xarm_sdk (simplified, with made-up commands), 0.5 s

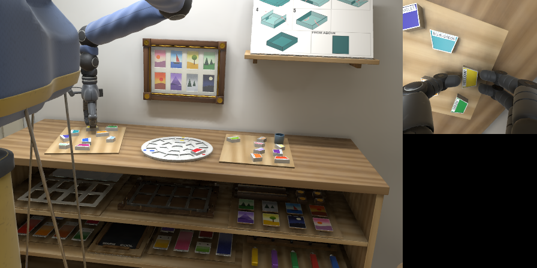R 783 69 824, 0 0 -100, 89 46 0, 35, tips 0 -29 159, 15 28 160, -15 28 160. Base. Camera -689 -570 1263, 95 12 -29, 13 -99 3
arm.set_servo_cartesian([783.4, 68.9, 824.4, 179.8, -0.1, 117.4])
arm.set_gripper_position(196)
arm.move_thumb(0.0, -29.4, 159.0)
arm.move_index(15.2, 28.4, 160.5)
arm.move_middle(-15.2, 28.1, 159.9)
base.move(0.0, 0.0, 0.0)

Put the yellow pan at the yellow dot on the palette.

arm.set_servo_cartesian([782.8, 69.2, 819.4, 179.8, -0.1, 117.4])
arm.set_gripper_position(116)
arm.move_thumb(0.0, -23.8, 158.9)
arm.move_index(15.2, 19.6, 159.9)
arm.move_middle(-15.2, 19.7, 159.8)
